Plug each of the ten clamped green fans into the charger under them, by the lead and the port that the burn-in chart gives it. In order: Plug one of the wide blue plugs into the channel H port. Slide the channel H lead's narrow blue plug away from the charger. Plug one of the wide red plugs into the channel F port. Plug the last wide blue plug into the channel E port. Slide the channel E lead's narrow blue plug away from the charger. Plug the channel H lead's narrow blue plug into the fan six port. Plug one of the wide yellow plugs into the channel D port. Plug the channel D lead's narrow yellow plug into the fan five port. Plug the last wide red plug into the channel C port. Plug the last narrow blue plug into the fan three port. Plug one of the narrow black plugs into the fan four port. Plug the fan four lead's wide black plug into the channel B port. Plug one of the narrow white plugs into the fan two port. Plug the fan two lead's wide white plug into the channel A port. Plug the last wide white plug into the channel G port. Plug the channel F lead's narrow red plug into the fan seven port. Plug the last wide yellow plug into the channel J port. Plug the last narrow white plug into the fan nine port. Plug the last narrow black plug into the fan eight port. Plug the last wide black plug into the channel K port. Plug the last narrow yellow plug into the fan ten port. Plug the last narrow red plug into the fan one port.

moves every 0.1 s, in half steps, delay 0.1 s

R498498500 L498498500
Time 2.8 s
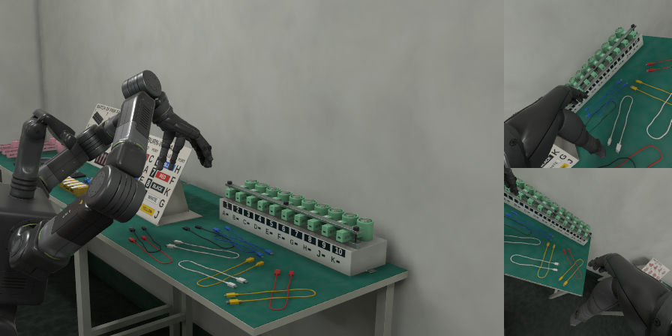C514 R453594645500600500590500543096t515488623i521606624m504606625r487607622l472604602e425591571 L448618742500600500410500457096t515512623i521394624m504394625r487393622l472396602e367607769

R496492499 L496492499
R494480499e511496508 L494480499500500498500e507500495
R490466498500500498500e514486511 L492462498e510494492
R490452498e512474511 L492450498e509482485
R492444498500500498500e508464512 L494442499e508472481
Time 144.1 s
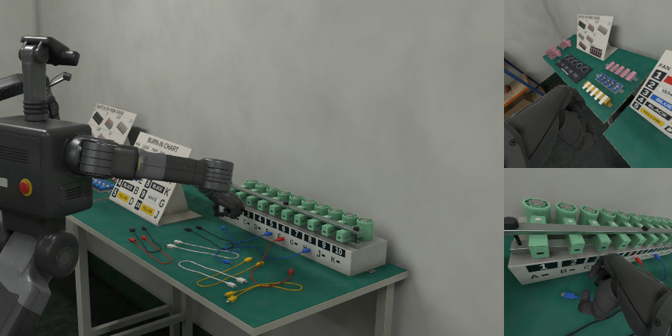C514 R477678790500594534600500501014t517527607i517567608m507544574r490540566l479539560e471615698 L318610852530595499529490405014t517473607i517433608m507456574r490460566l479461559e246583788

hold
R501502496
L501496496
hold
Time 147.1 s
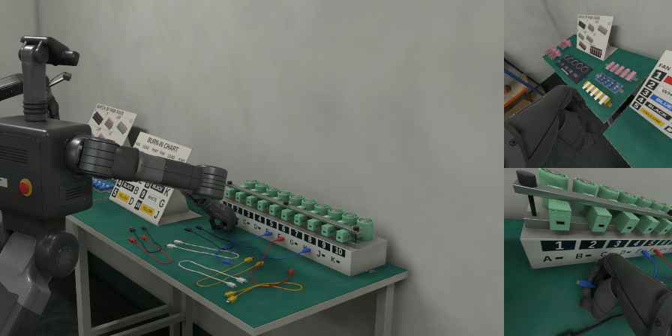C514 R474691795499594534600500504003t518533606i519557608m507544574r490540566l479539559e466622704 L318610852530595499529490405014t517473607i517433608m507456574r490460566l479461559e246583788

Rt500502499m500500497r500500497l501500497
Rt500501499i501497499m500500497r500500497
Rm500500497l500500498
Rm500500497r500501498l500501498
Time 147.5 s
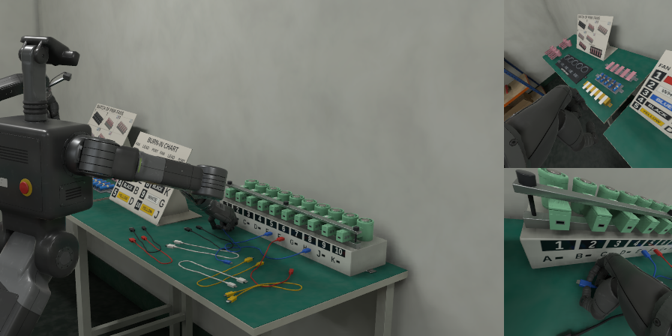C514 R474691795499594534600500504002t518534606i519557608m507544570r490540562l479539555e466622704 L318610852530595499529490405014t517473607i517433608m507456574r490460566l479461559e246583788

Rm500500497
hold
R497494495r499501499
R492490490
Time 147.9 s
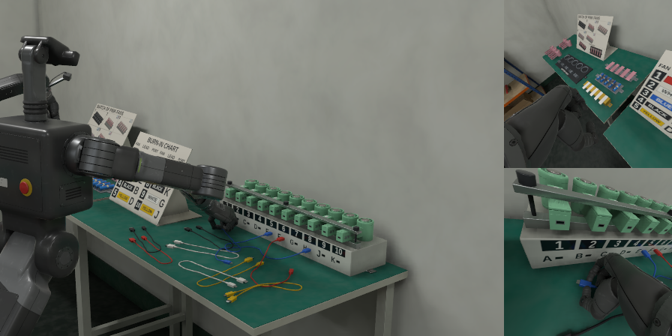C514 R474691795499594534600500504002t518534606i519557608m507544566r490541560l479540554e466622704 L318610852530595499529490405014t517473607i517433608m507456574r490460566l479461559e246583788

R481482480
R471478470
R452482454
R434492440i500497498
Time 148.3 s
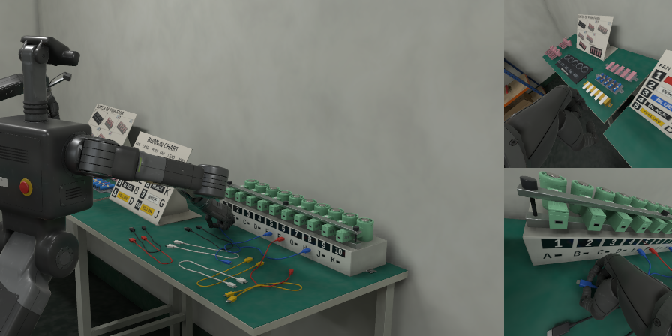C514 R471689792499594534600500504002t518534606i519558608m507544566r490541559l479540553e468621702 L318610852530595499529490405014t517473607i517433608m507456574r490460566l479461559e246583788

R424500432t500502499i500496498r500501499l500501499e509502475
R422500432i501495497m500501499r500501498
R425500434t500503498m500501498l500501498
R431502437t500504498i501494497r500501498
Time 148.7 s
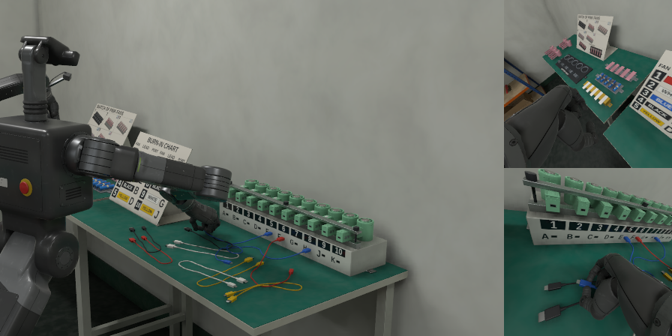C514 R457688780499594534600499504002t518534606i519557608m507544566r490542559l478541553e470621697 L318610852530595499529490405014t517473607i517433608m507456574r490460566l479461559e246583788

R446508451i501493496m500500498r500501498
R466514467
R479514482t500506497i501492496
R488510489t500504498i501494497
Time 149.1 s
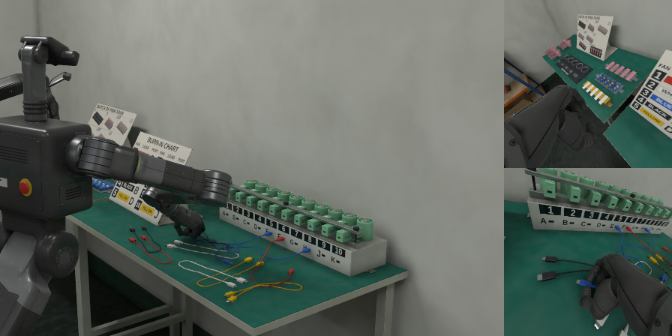C514 R446689770499594534600500504002t518534606i519557608m507545563r490543556l478542551e469624695 L318610852530595499529490405014t517473607i517433608m507456574r490460566l479461559e246583788

R493504495t499502499i500495498
R499502496i501495498m500500502r500500501l500500501
hold
Rt500502499m500500502r500499502l501499502
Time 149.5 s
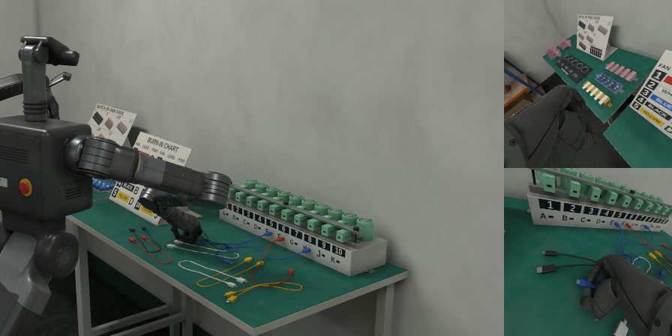C514 R444691769499594534600500504002t518534606i518557608m507545563r490543556l478542551e469625695 L318610852530595499529490405014t517473607i517433608m507456574r490460566l479461559e246583788

hold
hold
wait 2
Rt500501500i500497499
Rt500501500i500499500
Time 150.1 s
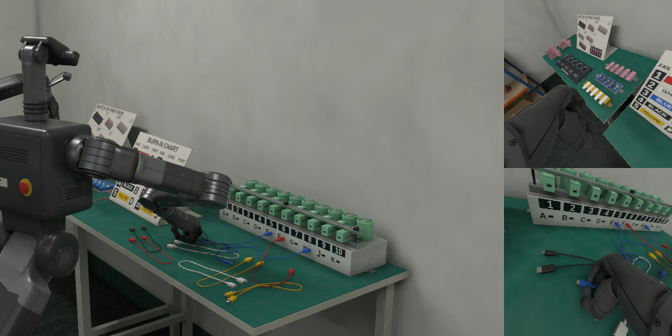C514 R444691769499594534600500504002t518534606i518557608m507545565r490542559l479541553e469625695 L318610852530595499529490405014t517473607i517433608m507456574r490460566l479461559e246583788

Rt500499500i500501500
Rt500498500i500502500
Rt500497499i500502499
Rt500497500i500503500
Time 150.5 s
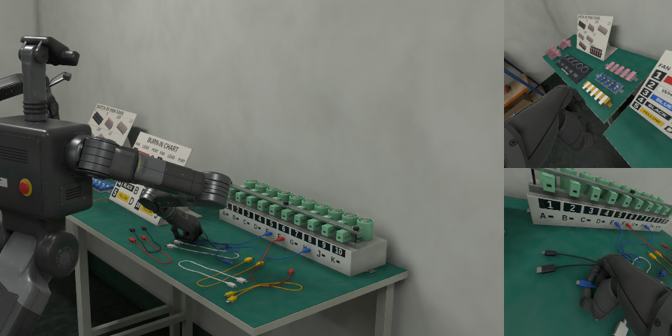C514 R444691769499594534600500504005t518532606i518559609m507545565r490542559l479541553e469625695 L318610852530595499529490405014t517473607i517433608m507456574r490460566l479461559e246583788

Rt500495500i499507499m500499503r500500502l500500502
Rt500497500i499506499m500499505r500500503l500500503
Rt500499500m500500506r500500504
Ri500501500m500500506l500500503
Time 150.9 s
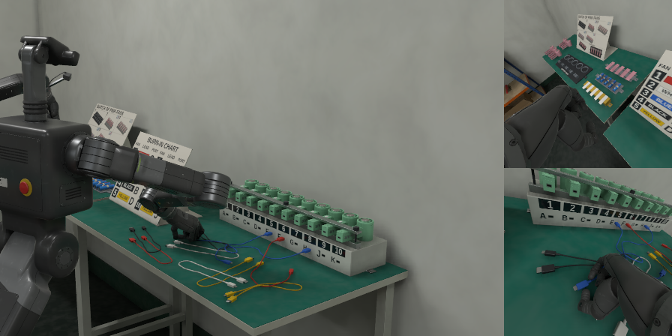C514 R444691769499594534600500504012t518527606i517565608m507544569r490542561l478541555e469625695 L318610852530595499529490405014t517473607i517433608m507456574r490460566l479461559e246583788

Rr500500502
Rr500500502
Rl500500501
hold
Rr500499501l500499501
hold
R500494498r500499501
R501490496r500499501l501499501
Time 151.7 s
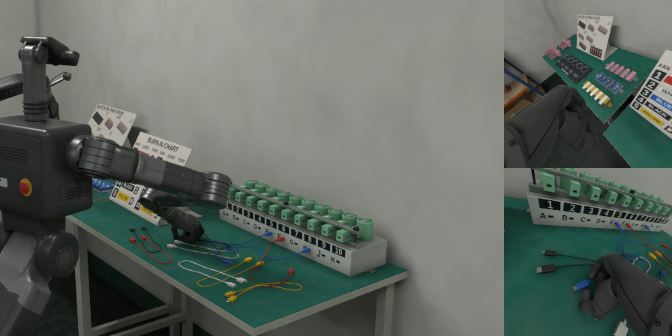C514 R444691769499594534600500504011t518528606i518566608m507544574r490541565l478540559e469625695 L318610852530595499529490405014t517473607i517433608m507456574r490460566l479461559e246583788

R501480494
R500474490
R501464486
R502462480502500500500
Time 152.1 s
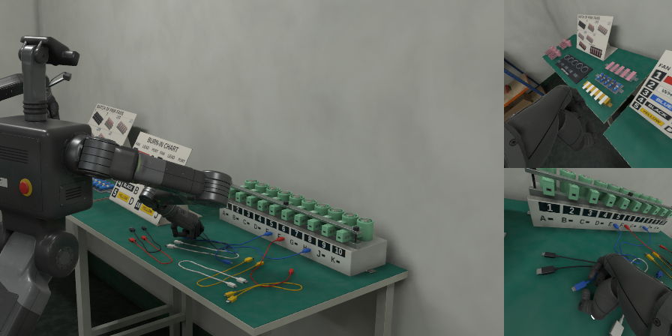C514 R444688768499594534600500504011t518528606i518566608m507544574r490540566l479539560e470624694 L318610852530595499529490405014t517473607i517433608m507456574r490460566l479461559e246583788

R502464480
R502472482
R502482490
hold
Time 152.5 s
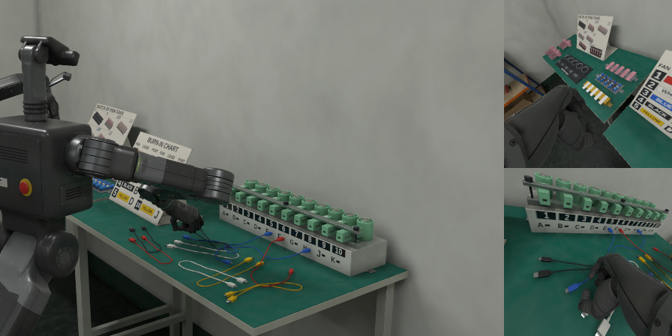C514 R444681765499594535600500504011t518528606i518566608m507544574r490540566l479539560e472621691 L318610852530595499529490405014t517473607i517433608m507456574r490460566l479461559e246583788

hold
hold
R500498498
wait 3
Re503488507
Re505466517
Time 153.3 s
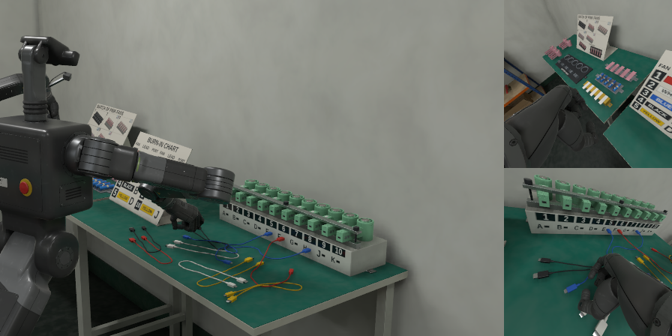C514 R444680764499594534600500504011t518528606i518566608m507544574r490540566l479539560e472621691 L318610852530595499529490405014t517473607i517433608m507456574r490460566l479461559e246583788

Re505446527
Re504438531
Re501436535
Re497436536
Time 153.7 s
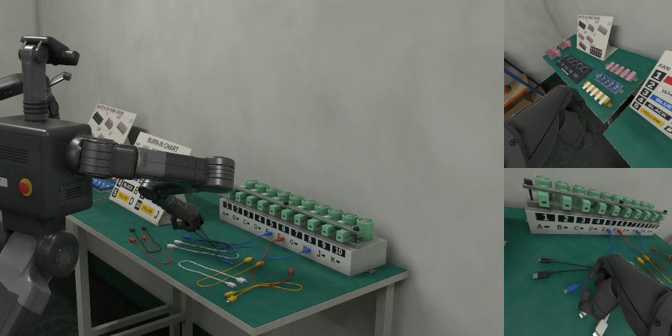C514 R444680764499594535600500504011t518528606i518566608m507544574r490540566l479539560e473609697 L318610852530595499529490405014t517473607i517433608m507456574r490460566l479461559e246583788

R500498498e492432539
Re488432540
Re484434542
Re486450532
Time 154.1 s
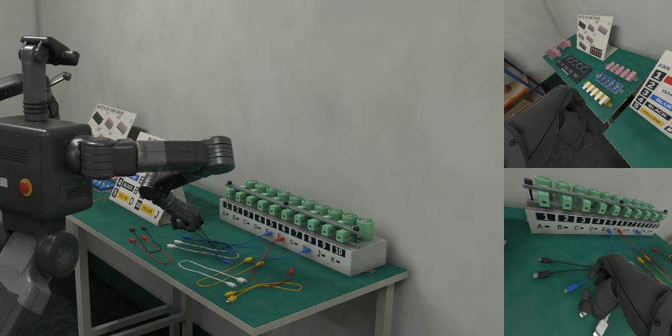C514 R444681764499594535600500504011t518528606i518566608m507544574r490540566l479539560e471596704 L318610852530595499529490405014t517473607i517433608m507456574r490460566l479461559e246583788

hold
hold
hold
hold
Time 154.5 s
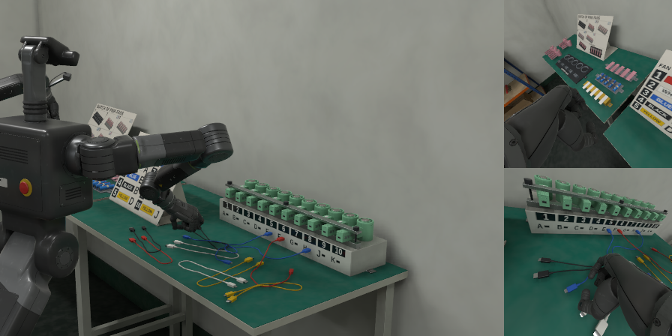C514 R444681764499594535600500504011t518528606i518566608m507544574r490540566l479539560e470593706 L318610852530595499529490405014t517473607i517433608m507456574r490460566l479461559e246583788

hold
R503478494500506500500
R508460489500514500500
R517456477502530500500
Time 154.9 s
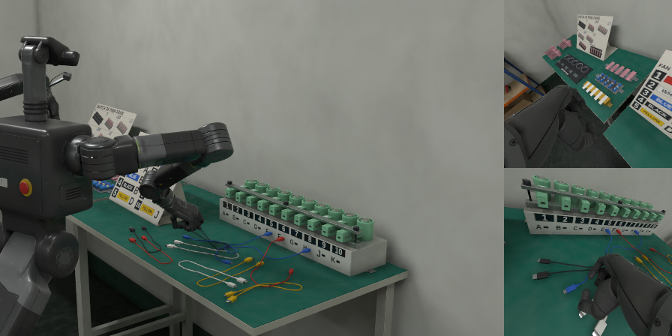C514 R445677764500594534600500500011t518528606i518566608m507544574r490540566l479539560e470591705 L318610852530595499529490405014t517473607i517433608m507456574r490460566l479461559e246583788

R524470462502548500500
R529484455502558500500
R530494453502562498500
R530500453500562498500
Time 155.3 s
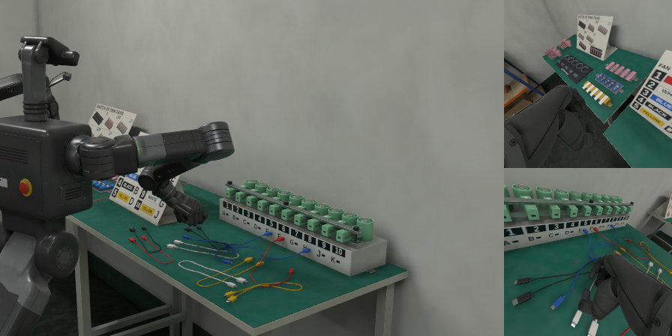C514 R450673757510593534596500471011t518528606i518566608m507544574r490540566l479539560e471591704 L318610852530595499529490405014t517473607i517433608m507456574r490460566l479461559e246583788

R530500453500562498500
R531500455502562500500e504510493
R531500455502562498500
R531500455500562498500
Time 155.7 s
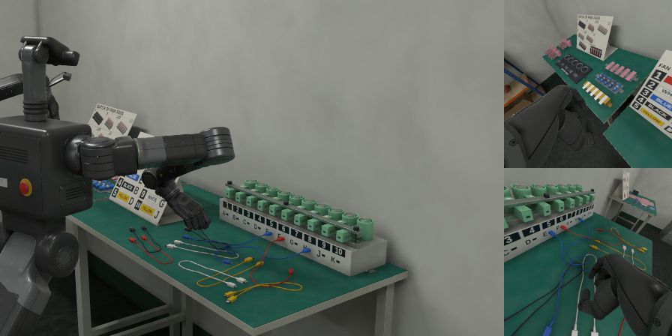C514 R456673749524593528575500434011t518528606i518566608m507544574r490540566l479539560e471595703 L318610852530595499529490405014t517473607i517433608m507456574r490460566l479461559e246583788

R529502455500562498500e504506491
R531500455500562498500e504490491
R531500455500560498500e505494487
R531500455500562498500e509502477
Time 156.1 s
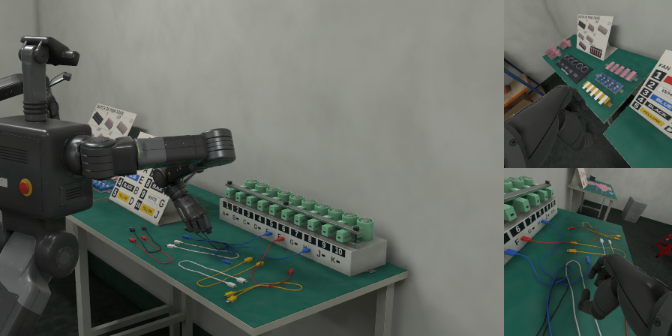C514 R462673740535592516542500409011t518528606i518566608m507544574r490540566l479539560e472595701 L318610852530595499529490405014t517473607i517433608m507456574r490460566l479461559e246583788

R531502455502562498500
R533500456500562498500
R531500455500560500500
R531500457500560500500
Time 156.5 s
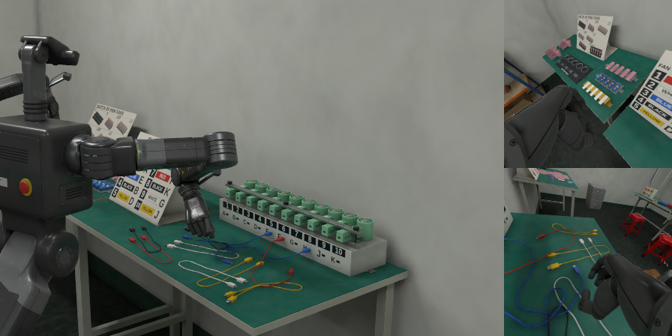C514 R468674731540592500501500400011t518528606i518566608m507544574r490540566l479539560e474596696 L318610852530595499529490405014t517473607i517433608m507456574r490460566l479461559e246583788

R531504457500560498500
R531514455498560498500
R530522459500556498500
R522528472500538498500
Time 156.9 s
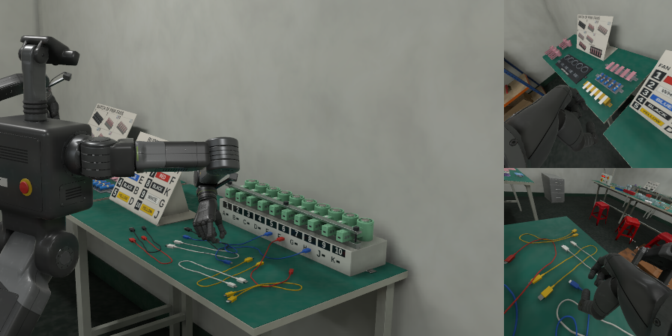C514 R474675722537591484462500408011t518528606i518566608m507544574r490540566l479539560e476599689 L318610852530595499529490405014t517473607i517433608m507456574r490460566l479461559e246583788

R511528484500520498500
R501520494
hold
R500500500
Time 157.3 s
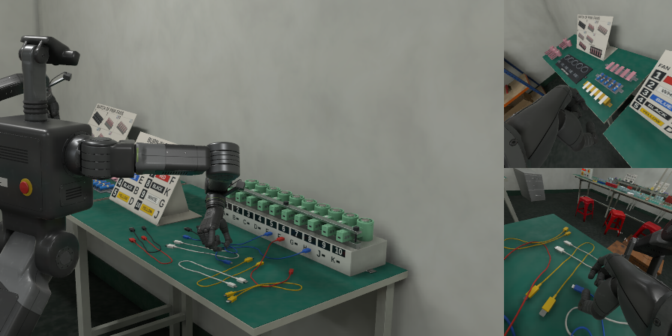C514 R476680719536591479450500414011t518528606i518566608m507544574r490540566l479539560e476602686 L318610852530595499529490405014t517473607i517433608m507456574r490460566l479461559e246583788

hold
hold
R503510496500502502500
R505522495500504502500
R507536495500506502500
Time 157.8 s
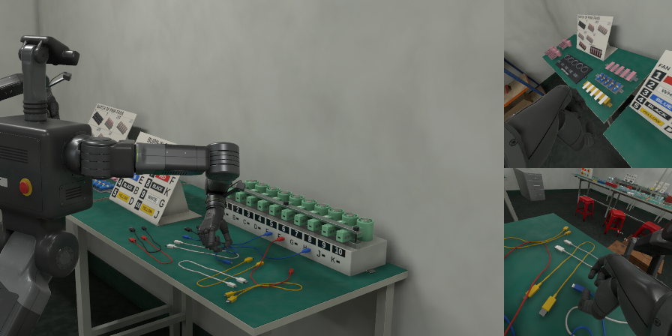C514 R476682719535591479449500414011t518528606i518566608m507544574r490540566l479539560e476602687 L318610852530595499529490405014t517473607i517433608m507456574r490460566l479461559e246583788

R507542495500508500500
R507538495
R503528496502504500500
R502518498
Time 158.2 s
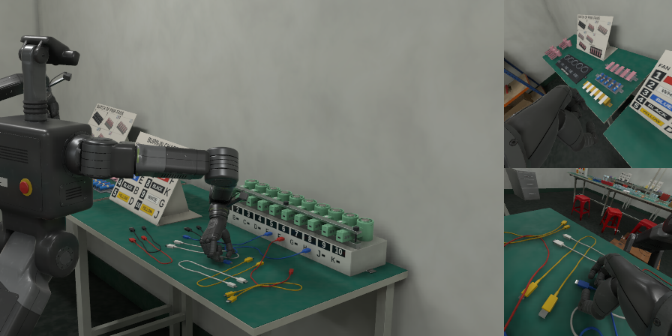C514 R478689718534591477446499416011t518528606i518566608m507544574r490540566l479539560e476606688 L318610852530595499529490405014t517473607i517433608m507456574r490460566l479461559e246583788

R500512498
Re499496504
hold
hold
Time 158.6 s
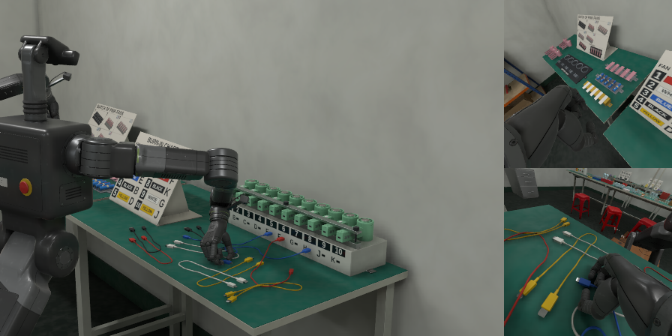C514 R478691718534592478445500416011t518528606i518566608m507544574r490540566l479539560e475607689 L318610852530595499529490405014t517473607i517433608m507456574r490460566l479461559e246583788

Ri500499500
hold
Rt499505500i500495500
hold
Ri500495500
Ri501495500
